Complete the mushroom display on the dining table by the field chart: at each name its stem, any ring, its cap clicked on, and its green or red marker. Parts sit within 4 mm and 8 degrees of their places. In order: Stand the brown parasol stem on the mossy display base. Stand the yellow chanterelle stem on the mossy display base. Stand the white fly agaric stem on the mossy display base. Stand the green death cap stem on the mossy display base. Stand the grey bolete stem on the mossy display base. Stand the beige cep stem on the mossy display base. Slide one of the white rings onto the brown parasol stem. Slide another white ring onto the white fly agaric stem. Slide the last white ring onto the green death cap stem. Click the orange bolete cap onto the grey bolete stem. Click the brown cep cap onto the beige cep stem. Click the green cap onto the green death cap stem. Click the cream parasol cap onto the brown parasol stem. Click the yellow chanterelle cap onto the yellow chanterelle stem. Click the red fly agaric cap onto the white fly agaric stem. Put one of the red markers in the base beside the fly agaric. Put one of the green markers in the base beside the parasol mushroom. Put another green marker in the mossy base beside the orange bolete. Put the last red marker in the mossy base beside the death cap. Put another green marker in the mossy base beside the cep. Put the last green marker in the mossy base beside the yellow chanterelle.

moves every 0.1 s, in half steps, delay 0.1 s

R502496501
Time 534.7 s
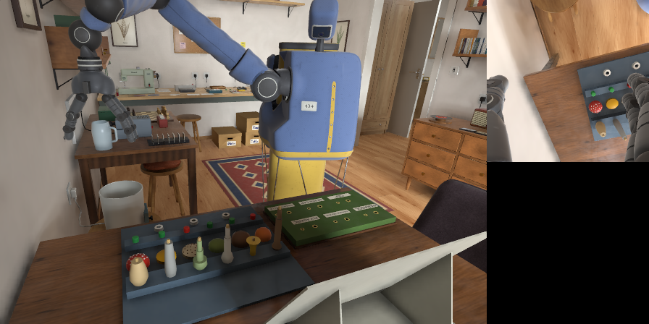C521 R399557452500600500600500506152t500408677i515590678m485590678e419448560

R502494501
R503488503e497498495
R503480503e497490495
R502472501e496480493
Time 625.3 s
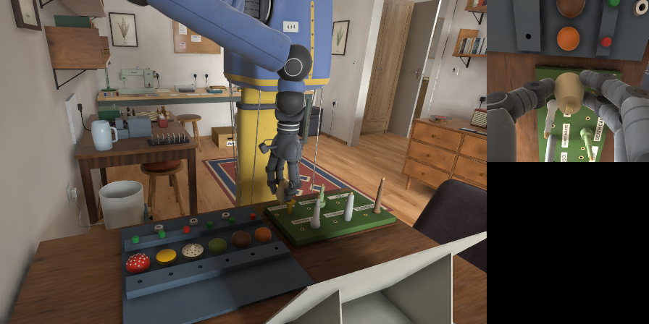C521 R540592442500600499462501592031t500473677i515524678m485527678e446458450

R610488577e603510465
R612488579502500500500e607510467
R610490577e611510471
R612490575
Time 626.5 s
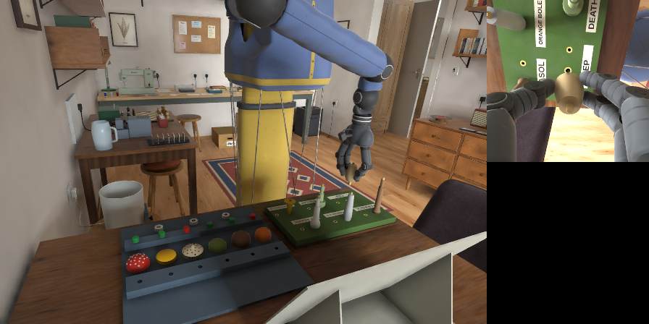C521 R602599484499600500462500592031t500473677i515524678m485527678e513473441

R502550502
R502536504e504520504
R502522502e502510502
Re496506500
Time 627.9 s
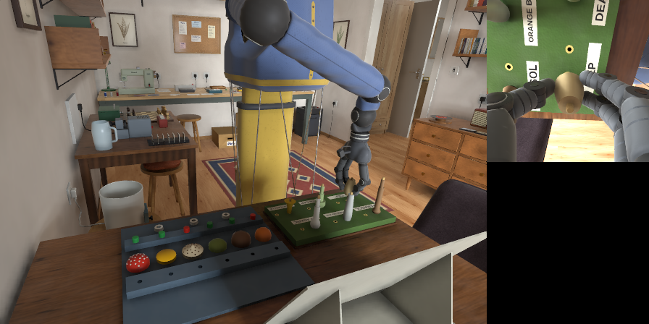C521 R602610484500600500462500592031t500473677i515524678m485527678e514479442

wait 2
R502502502
R502504502
R500504502
R500506502
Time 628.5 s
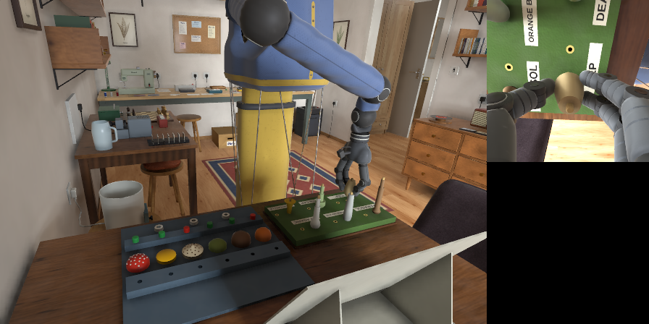C521 R602611484500600500462500592031t500473677i515524678m485527678e514479442

R500506502
R500506502
R500506502
R502508502
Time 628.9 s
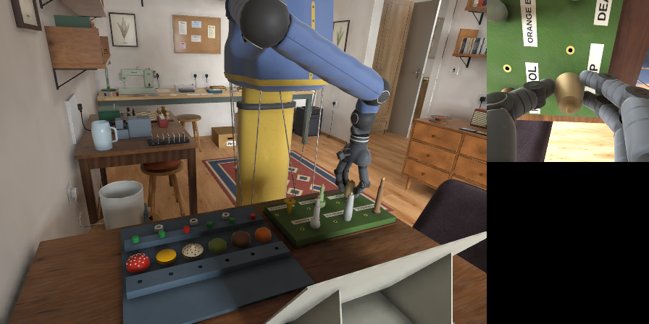C521 R602613484500600500462500592031t500473677i515524678m485527678e514481442

R502508502
R500506502
R500506502
R500506502
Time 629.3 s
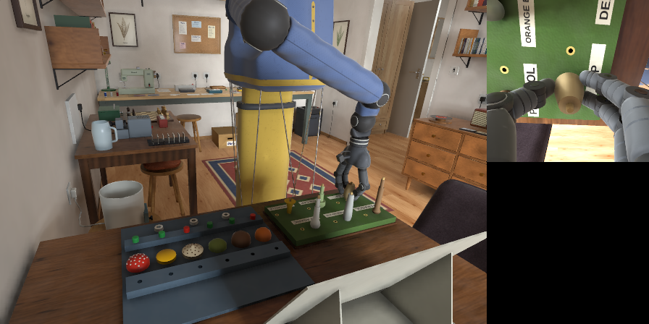C521 R602615484500600500462500592031t500473677i515524678m485527678e514482443

R500506502
R502504502
hold
hold
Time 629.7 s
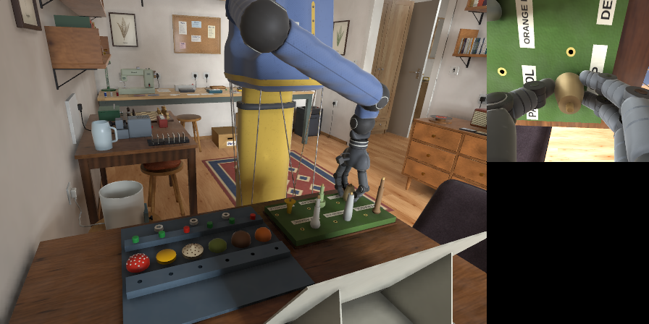C521 R602617484500600500462500592031t500473677i515524678m485527678e515483443

hold
Rt500506499i500496499m500495499
Rt500502500i500499500m500498500
Rt500499500i500501500m500501500
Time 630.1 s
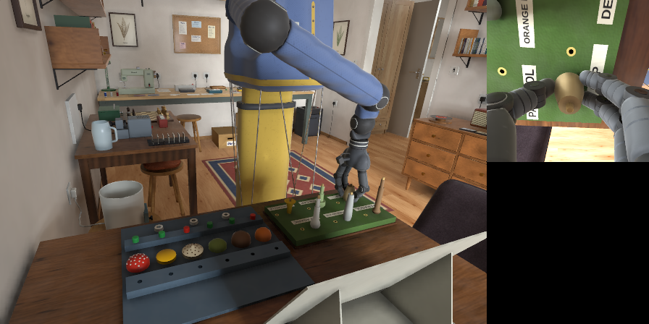C521 R602617484500600500462500592031t500472677i515524678m485527678e515483443

Rt500498500i500502500m500502500
Rt500497500i500503500m500503500
Rt500496500i500504500m500504500
Rt500493500i500509500m500507500
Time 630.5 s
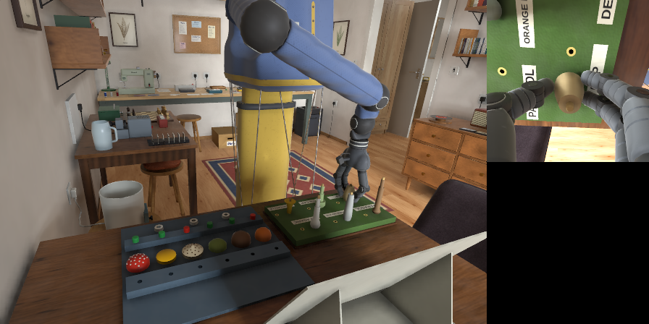C521 R602617484500600500462500592038t500469677i515528678m485530678e515483443

Rm500505500
hold
hold
hold
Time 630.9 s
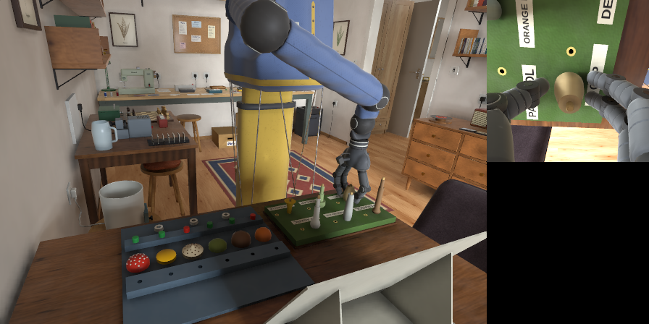C521 R602617484500600500462500592050t500463677i515535678m485535678e515483443

hold
R500496502
R500488502
R500474504
R500456504
R502444502
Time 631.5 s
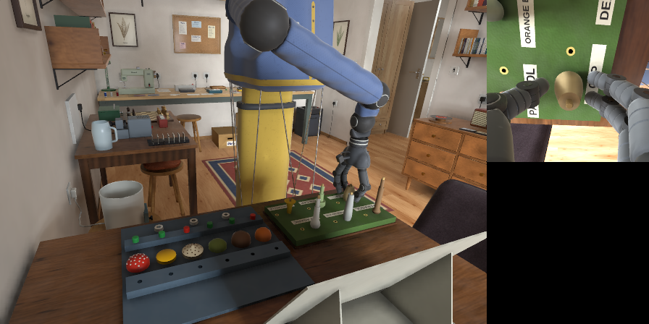C521 R602613484500600500462500592050t500463677i515535678m485535678e514480442

R502446502
R502456502500500502500
R500468502
R502480504
